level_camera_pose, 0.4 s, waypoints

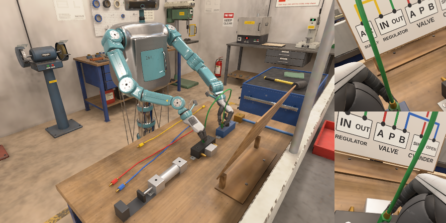R 172 582 873, 37 92 11, 37 -4 -93, 3, tips 15 34 124, 16 59 126, 7 45 62. L 303 576 1012, -25 92 -29, -76 0 64, 2, tips 15 -34 124, 16 -58 126, 6 -45 63. Base. Camera 653, -1 44 90, 100 2 0
R543645468537592511537496407003t500500500i500500500m500500500 L576644503475592471424500564002t500500500i500500500m500500500 B500500500

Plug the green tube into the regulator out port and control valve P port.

R543646468537592511537496407000t503518494i503482493m500500501 L576645503475593471423500564000t507480493i504520492
